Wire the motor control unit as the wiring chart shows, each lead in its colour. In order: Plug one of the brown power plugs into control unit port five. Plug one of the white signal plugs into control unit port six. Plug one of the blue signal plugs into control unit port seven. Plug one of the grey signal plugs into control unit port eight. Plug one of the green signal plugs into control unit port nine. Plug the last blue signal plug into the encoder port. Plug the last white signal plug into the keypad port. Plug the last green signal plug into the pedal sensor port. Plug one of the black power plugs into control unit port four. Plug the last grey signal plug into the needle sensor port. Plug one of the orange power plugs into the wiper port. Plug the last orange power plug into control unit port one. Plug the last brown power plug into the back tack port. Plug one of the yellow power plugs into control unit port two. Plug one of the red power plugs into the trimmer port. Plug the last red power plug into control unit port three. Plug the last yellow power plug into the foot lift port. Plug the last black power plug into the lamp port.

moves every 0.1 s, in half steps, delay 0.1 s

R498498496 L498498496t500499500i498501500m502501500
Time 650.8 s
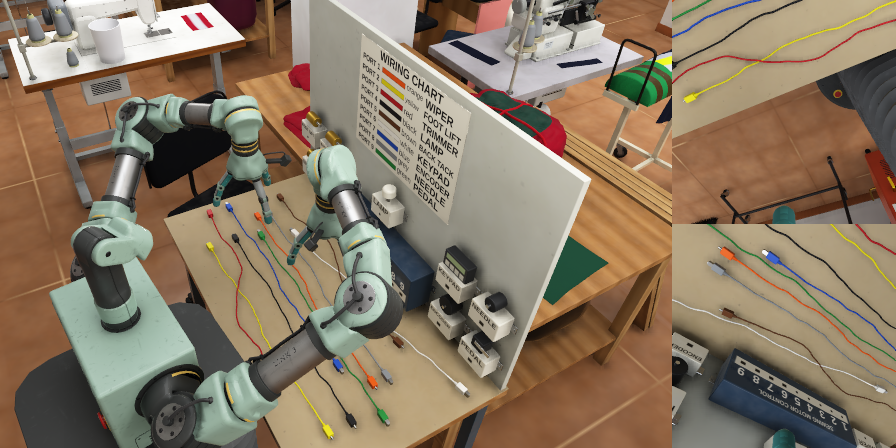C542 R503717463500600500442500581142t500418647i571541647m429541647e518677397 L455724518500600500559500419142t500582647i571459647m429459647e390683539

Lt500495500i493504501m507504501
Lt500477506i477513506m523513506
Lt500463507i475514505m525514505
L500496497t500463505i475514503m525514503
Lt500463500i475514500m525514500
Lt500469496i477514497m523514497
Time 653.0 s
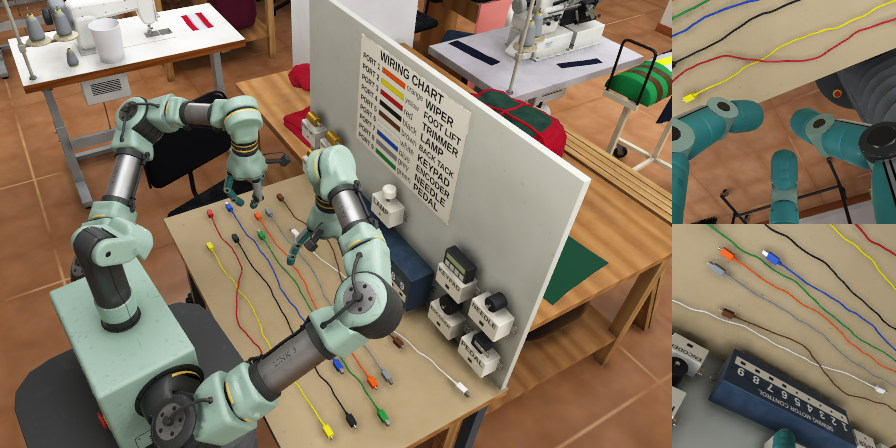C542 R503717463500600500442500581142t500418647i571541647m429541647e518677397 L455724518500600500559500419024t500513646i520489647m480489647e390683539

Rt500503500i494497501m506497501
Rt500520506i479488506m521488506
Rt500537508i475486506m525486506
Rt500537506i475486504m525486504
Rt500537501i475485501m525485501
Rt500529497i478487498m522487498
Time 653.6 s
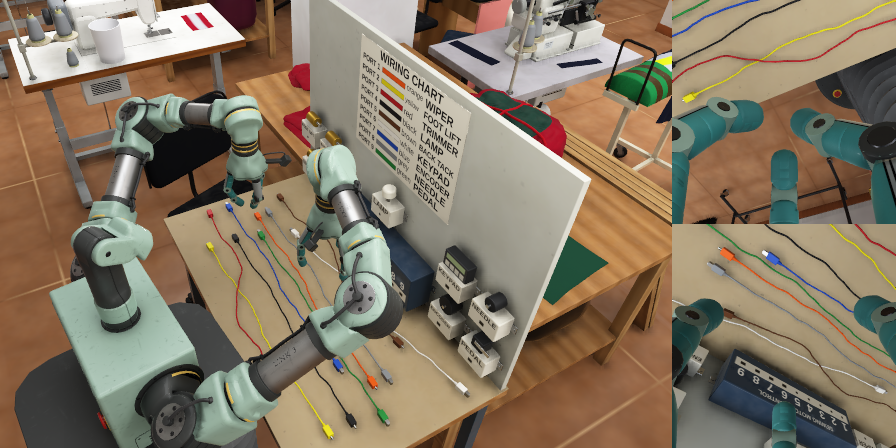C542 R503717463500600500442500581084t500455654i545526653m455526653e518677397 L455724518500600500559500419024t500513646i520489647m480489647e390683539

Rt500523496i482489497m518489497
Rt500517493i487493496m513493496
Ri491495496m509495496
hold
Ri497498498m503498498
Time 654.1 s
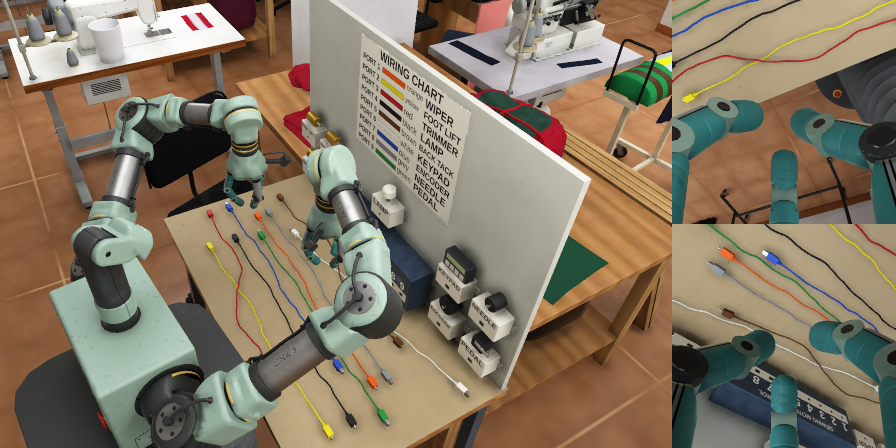C542 R503717463500600500442500581025t500486646i520512647m480512647e518677397 L455724518500600500559500419024t500513646i520489647m480489647e390683539

hold
hold
hold
hold
R500496494
R498496493
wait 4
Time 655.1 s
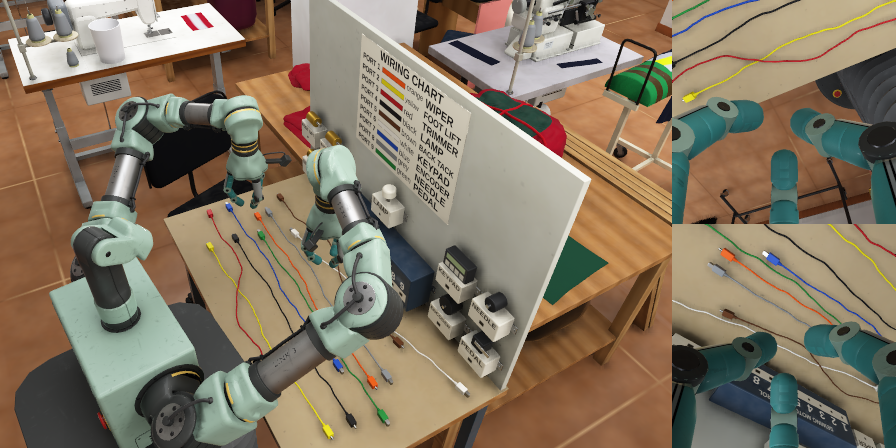C542 R503717463500600500442500581024t500486646i520511647m480511647e518677397 L455724518500600500559500419024t500513646i520489647m480489647e390683539

R500506497e500510503 L500506497e506510500
R500522497e500526503 L498522496e506524500
R500542497e503546503 L498542496e504544501
R500558497e504560504 L498556496e504556501
R498562496e503562503 L500560497e504560501
R498558496e501560501 L500556497e504558501
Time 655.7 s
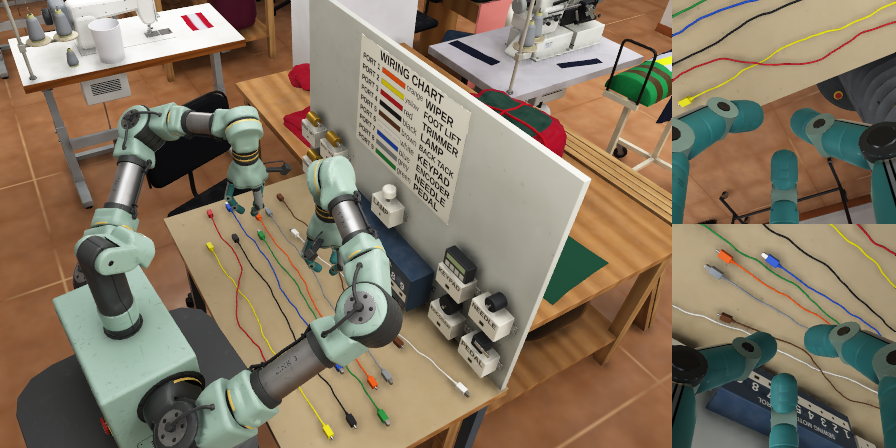C542 R503725463500600500442500581024t500486646i520511647m480511647e519683397 L454732518500600500559500419024t500513646i520489647m480489647e390689539

R498548496e499554501 L500548497e504554498
R498532496e494542503 L498532496e504542496
hold
hold
hold
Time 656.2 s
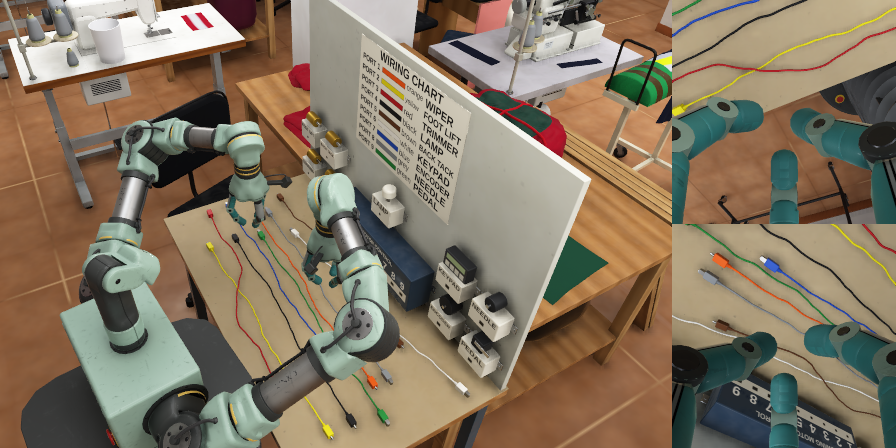C542 R503733463500600500442500581024t500486646i520511647m480511647e518693397 L455740518500600500559500419024t500513646i520489647m480489647e390699539

hold
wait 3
L500498497
L501500496499502499500
L504502493497504497500
L507506490494508495500
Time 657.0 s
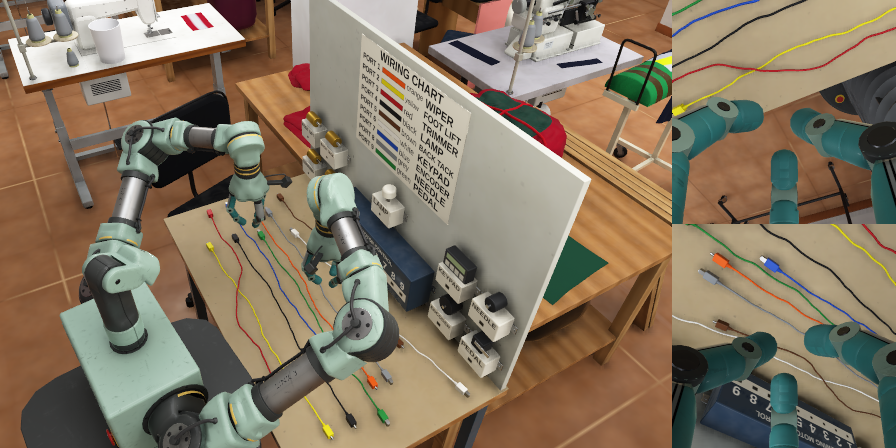C542 R503733463500600500442500581024t500486646i520511647m480511647e518693397 L455740518500600500558500419024t500513646i520489647m480489647e390699539

L511510485491510495500
L513512482488512492500e502514507
L518514478485514489500e500516508
L520514472481516485500e498518509
L524516468478518482500e499528513
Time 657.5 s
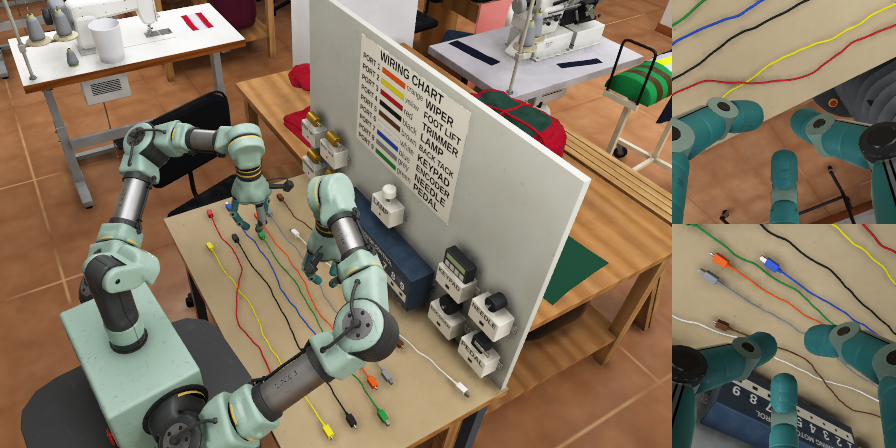C542 R503733463500600500442500581024t500486646i520511647m480511647e518693397 L457743515504600493552492415024t500513646i520489647m480489647e390702540

L525516464475518480500e499532513
L528516461474518478500e498536514
L531512455469518474500e496540516
L533506449466518472500e494540516
L533500446461516469500e494542516
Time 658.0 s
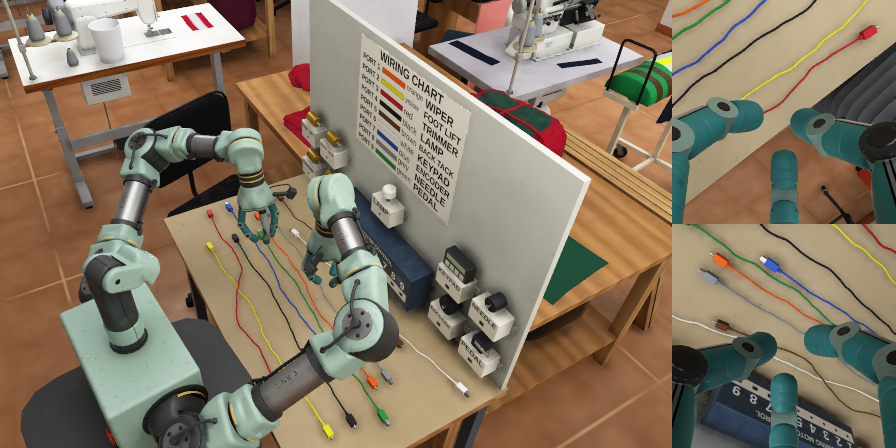C542 R503733463500600500442500581024t500486646i520511647m480511647e518693397 L463746507516595474538470412024t500513646i520489647m480489647e389708543

L536494443459512468500e491544516
L537486445456510465500e489546515
L539476446453506462500e486550515
L539466452450500459500e482552513
L541456459449494458500e479554514
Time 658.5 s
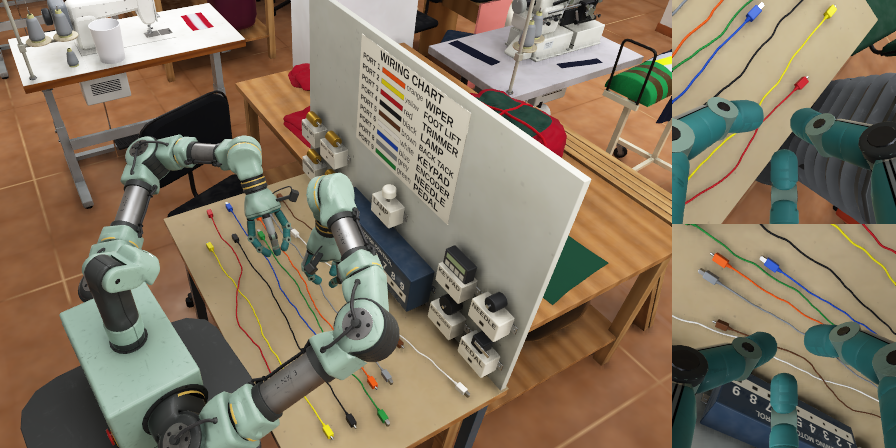C542 R503733463500600500442500581024t500486646i520511647m480511647e518693397 L472745496533578446519439423024t500513646i520489647m480489647e387716546

L540448469446488458500e478554512
L542440481445484460500e479554511
L541436497443478461500e475554509
L542432517443470461500e472552507
R500498497 L541432535443464464500e470550505
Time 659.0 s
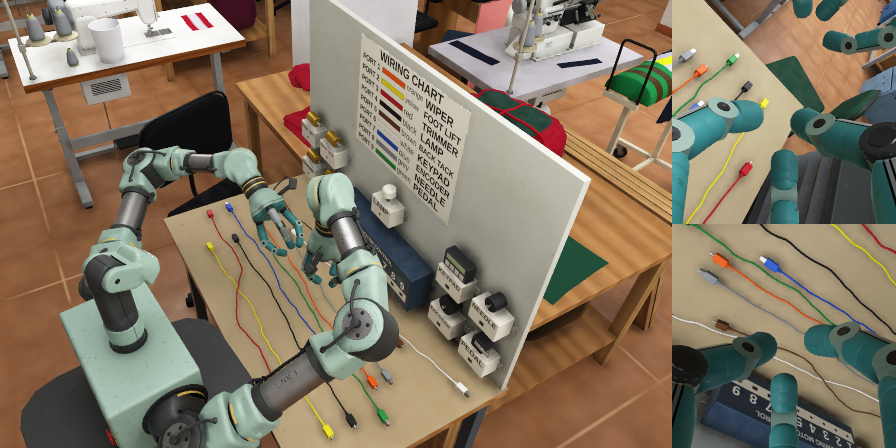C542 R503733463500600500442500581024t500486646i520511647m480511647e518693397 L482732490558535427500410457024t500513646i520489647m480489647e380729548

L538436557445456468500e470548503
L534444575444452472500e468552503
L531454594445446477500e467548500
L526468611448442482500e466546501
L518486625450438489500e467542497
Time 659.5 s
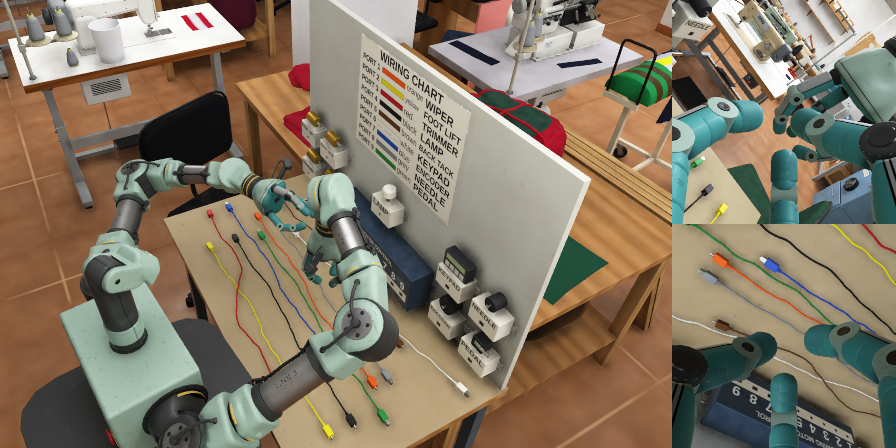C542 R503733463500600500442500581024t500486646i520511647m480511647e518693397 L490719502581497442489401490024t500513646i520489647m480489647e374736549

L508504636453436495500
L498522640456434500500
L487542643459434506500e460532493
L476558641461434513500e467530491
L466576637464434518500e464530491
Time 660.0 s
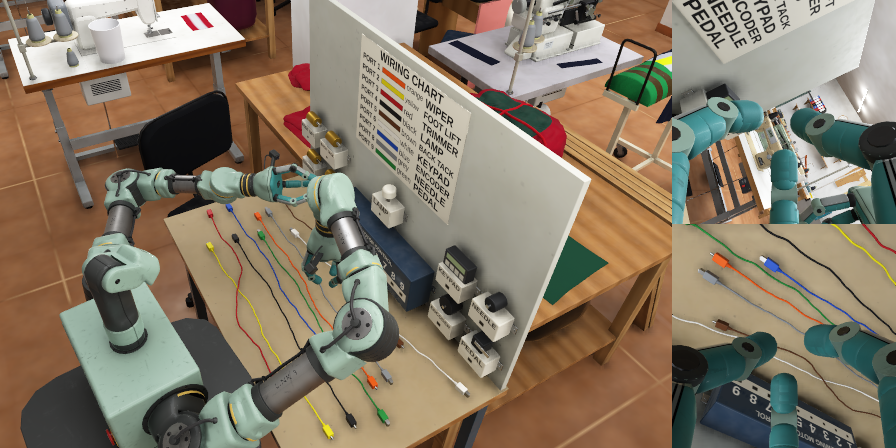C542 R503733463500600500442500581024t500486646i520511647m480511647e518693397 L492721532597481487483403517024t500513646i520489647m480489647e366743548

L454588629468436525500e464520491
L444598620471438528500e467516491
L433604607474442534500e466518490
L424606594476446535500e468512490
L417608581477450539500e471508490
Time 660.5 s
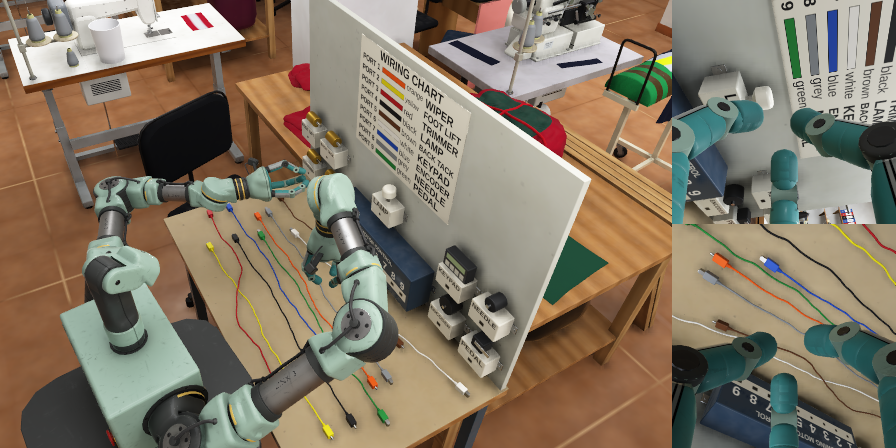C542 R503733463500600500442500581024t500486646i520511647m480511647e518693397 L482740561594500534488407533024t500513646i520489647m480489647e357748546

L412606569482452540500e473506491
L409600555483456542500e476508491
L407594542486460542500e478508491
L408586532486466542500e480502492
L410578523487470540500e480504492
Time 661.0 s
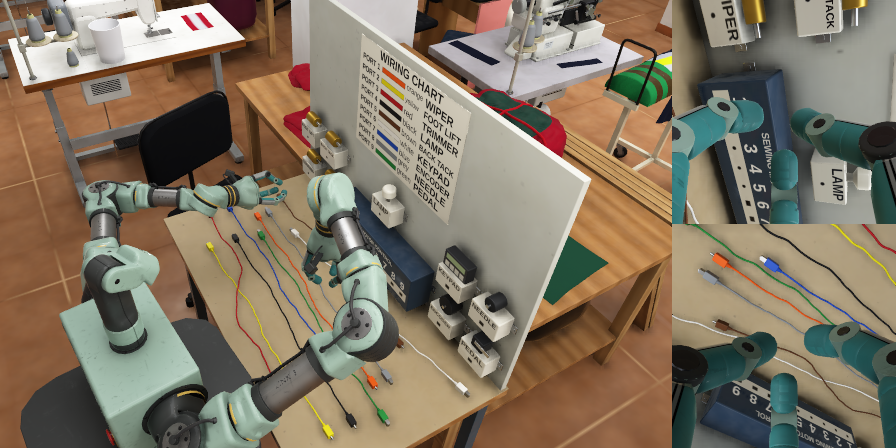C542 R503733463500600500442500581024t500486646i520511647m480511647e518693397 L461765577571533562502411545024t500513646i520489647m480489647e349749543

L413568518489474539500
L418558512491476536500
L425550507493480534500
L432542503494484530500
L439536501494486527500
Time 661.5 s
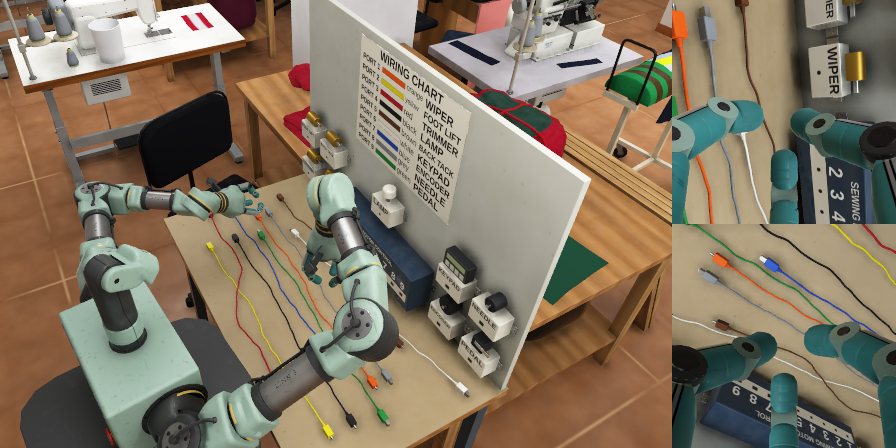C542 R503733463500600500442500581024t500486646i520511647m480511647e518693397 L445779581549552569515416552024t500513646i520489647m480489647e345749541

L448528498495488523500
L456522497495492520500e497506497
L466514496496494516500
L476510497498496511500
hold
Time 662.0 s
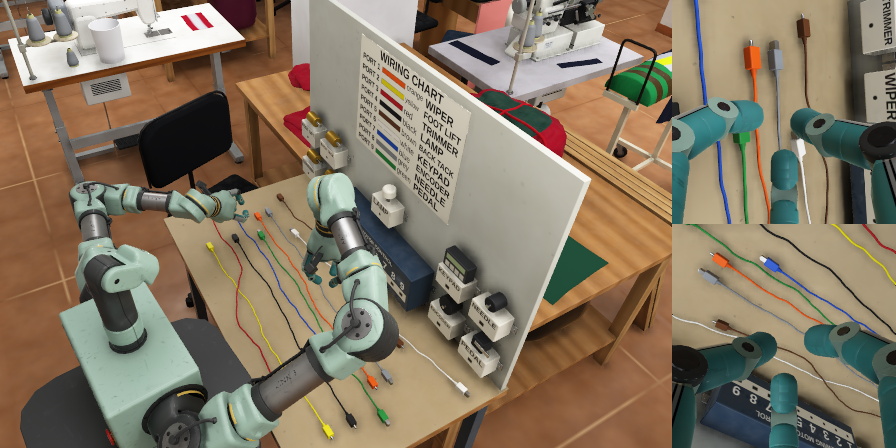C542 R503733463500600500442500581024t500486646i520511647m480511647e518693397 L433786581534562570525422557024t500513646i520489647m480489647e343748540

L494498497500498503500
hold
L500496497
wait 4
R499500499501496501500
R496502502503492503500
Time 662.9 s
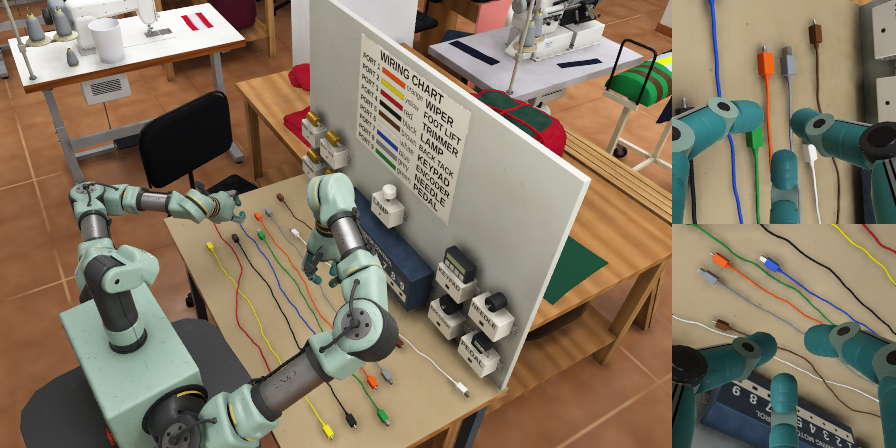C542 R503733463500600500442500581024t500486646i520511647m480511647e518693397 L432786581532563571526423558024t500513646i520489647m480489647e343748540

R494504503504488504500
R493506507507484504500e504506501
R492508509510478507500e506506497
R489510512512474508500e506508497
R486510515513472509500e508512497
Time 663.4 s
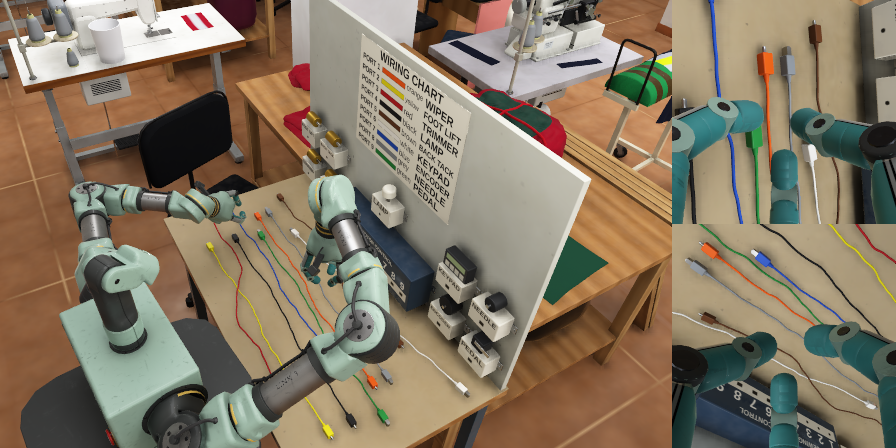C542 R502734465497600503435496576024t500486646i520511647m480511647e519694396 L432786581532563571526423558024t500513646i520489647m480489647e343748540

R482512519516468512500e510516498
R480512522519464512500e511518497
R475512524523462513500e513520495
R471510525526460516500e514522497
R466506528530458517500e514522494
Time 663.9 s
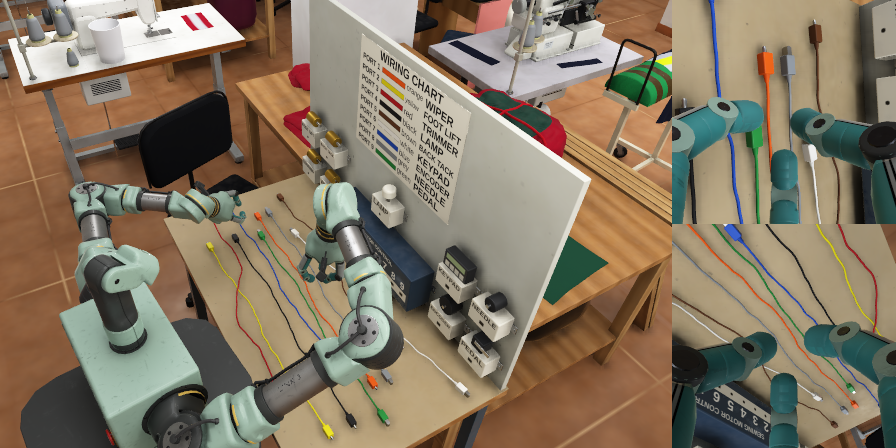C542 R498737470487598513420482557024t500486646i520511647m480511647e521697395 L432787581532563571526423558024t500513646i520489647m480489647e343748540

R462504530533456517500e515524495
R459500533538456518500e515526492
R456496533542458520500e517528494
R455492534545458522500e517530491
R453484536549460521500e518532489
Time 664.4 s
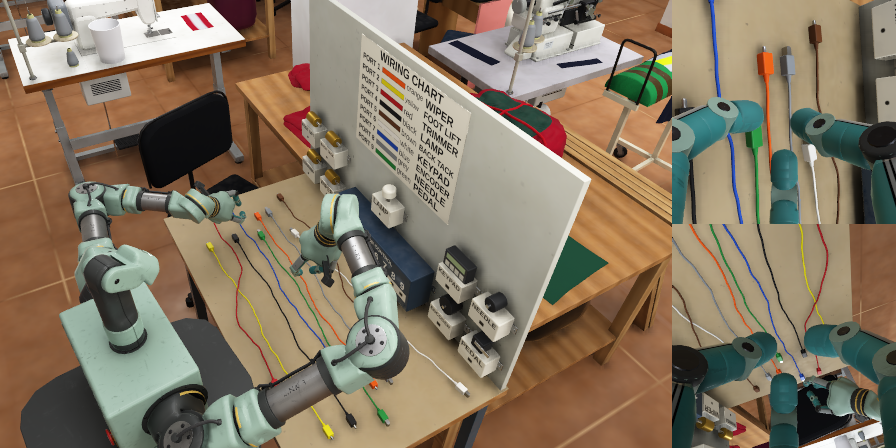C542 R490738477469591529410462523024t500486646i520511647m480511647e524701393 L432786581532563571526423558024t500513646i520489647m480489647e343748540

R452476537553464522500e518532489
R452468537558468523500e518534489
R456460536560472523500e518536487
R465452535563478523500e518538487
R473444535566484523500e518540484
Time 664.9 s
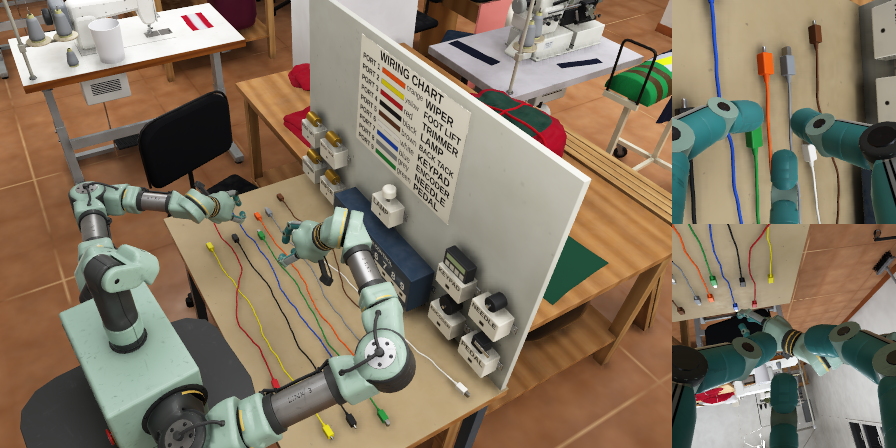C542 R479732487444566550418447478024t500486646i520511647m480511647e528709390 L432787581532563571526423558024t500513646i520489647m480489647e343748540

R482438535566492523500e518540484
R494434533567500521500e516542485
R508432532567508521500e516542482
R524432530566516520500e515542484
R541436527563524517500e515544481
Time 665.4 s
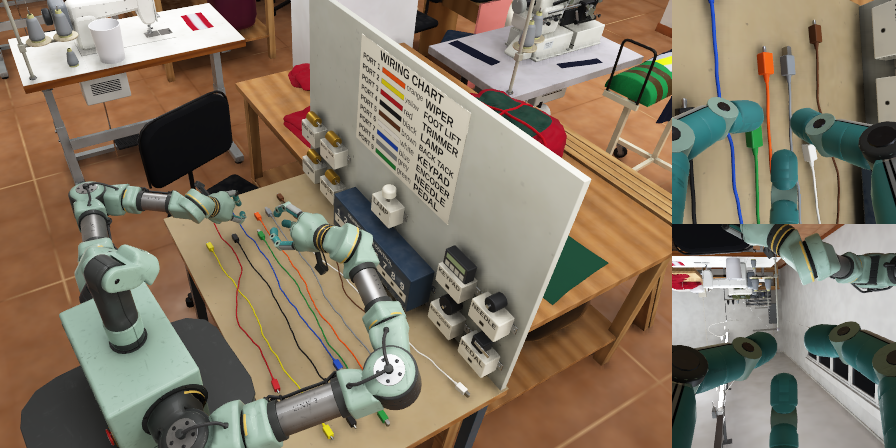C542 R476718495435527571427452451024t500486646i520511647m480511647e531716386 L432787581532563571526423558024t500513646i520489647m480489647e343748540

R556440525557534515500e515546481
R573450521551542512500e513546480
R588460516544548511500e512544481
R601474512537554507500
R613490507528560505500e511546480
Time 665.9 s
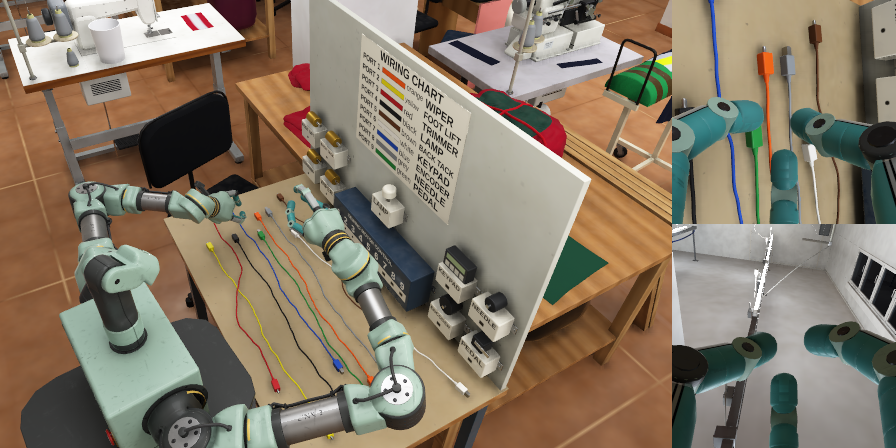C542 R488707501452493587420463453024t500486646i520511647m480511647e534723382 L432786581532563571526423558024t500513646i520489647m480489647e343748540

R620508500520564502500e509544478
R627526492510568498500e508542477
R628544482501570496500e506542479
R628560474491570492500e506542476
R623576464481568491500e505538477
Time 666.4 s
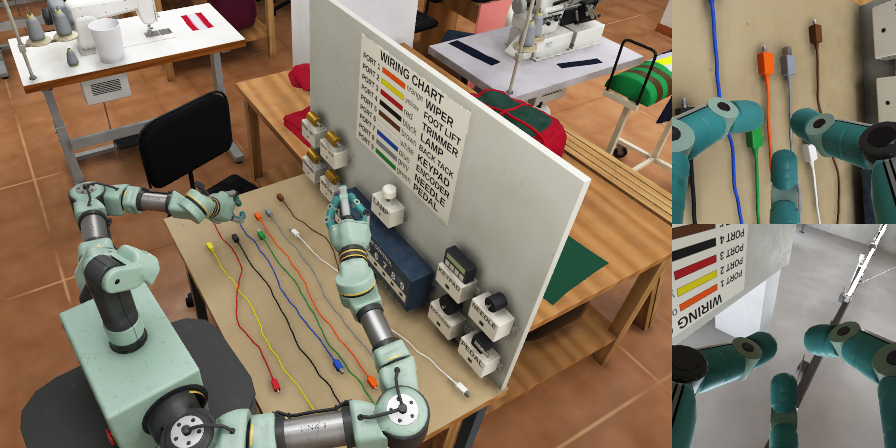C542 R517710501500481598406468494024t500486646i520511647m480511647e536733376 L432787581532563571526423558024t500513646i520489647m480489647e343748540

R616590454470564488500e503534476
R608600445463562487500e502534480
R598608435454558485500e500536476
R588612426448552485500e501532479
R576614418443546482500e499530480
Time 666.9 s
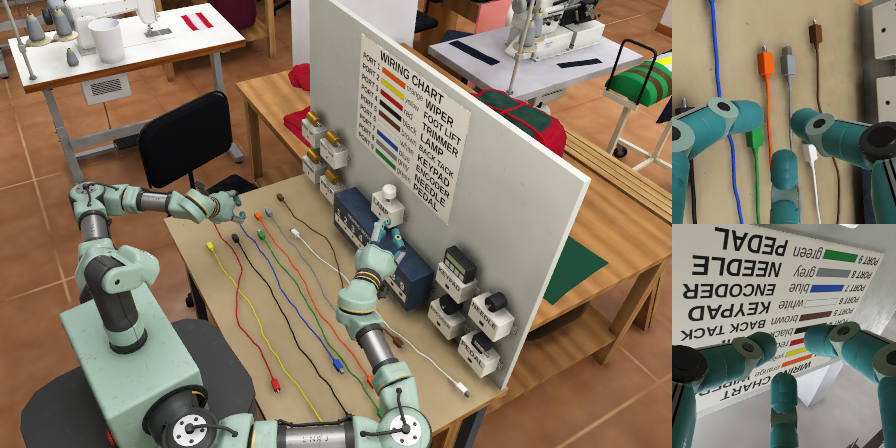C542 R542731491542501591411482542024t500486646i520511647m480511647e536740370 L432786581532563571526422558024t500513646i520489647m480489647e343748540

R563614411437540483500e499528477
R553612407434536483500e499524480
R542606405432530486500e498524485
R531600401430524484500e498524482
R524592400429518486500e498524479
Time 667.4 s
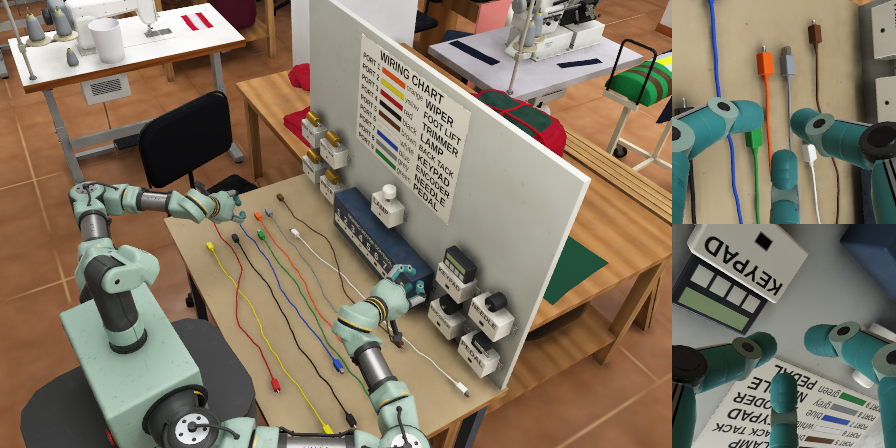C542 R554754475565528571424513564024t500486646i520511647m480511647e536744366 L432786581532563571526422558024t500513646i520489647m480489647e343748540

R517582402430512487500e497522483
R513574403432510489500e497520486
R506564408433504490500e497518486
R502556412436502490500e497520486
R500548418437498491500e497516489
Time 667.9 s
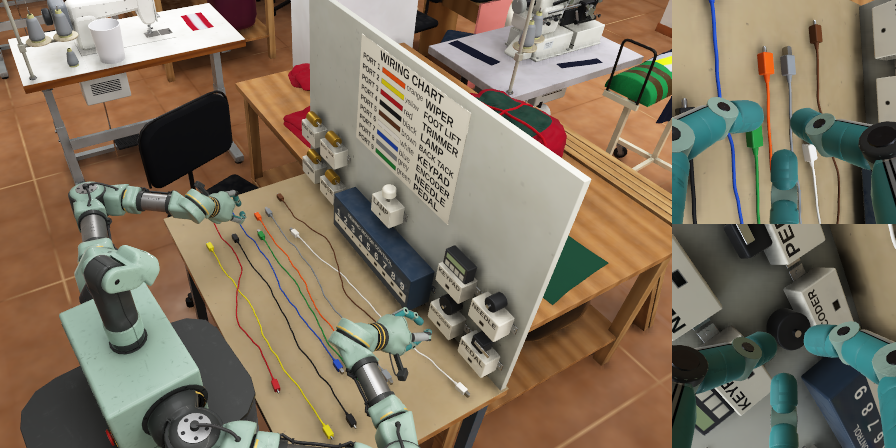C542 R559772454574551544433551554024t500486646i520511647m480511647e535749361 L432787581532563571526423558024t500513646i520489647m480489647e343748540

R498542422442496492500e497516486
R497534429444494492500e497516489
R496528436449492494500e497516489
R496522442453492495500e497512492
R497518448460492496500e497506492
